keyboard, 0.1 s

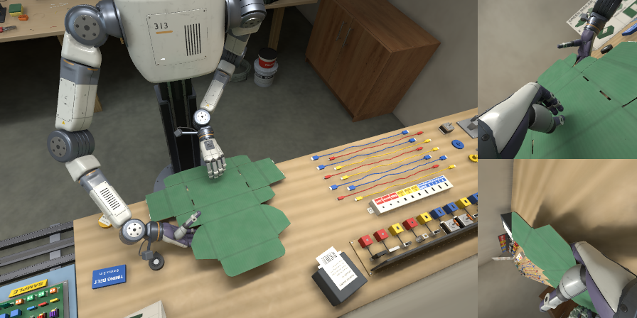R -53 900 369, 87 -19 46, 35 89 -30, 96, tips 15 -12 123, 22 105 124, 4 106 125, -13 107 122, -28 104 102. L -43 962 607, 17 87 -46, -29 49 83, 6, tips 15 -36 125, 21 -58 126, 4 -57 125, -12 -58 122, -28 -60 109. Base. Camera 1002, 5 81 58, 100 -7 0

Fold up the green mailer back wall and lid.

L> a2 f2 s10 k3 q2 l1
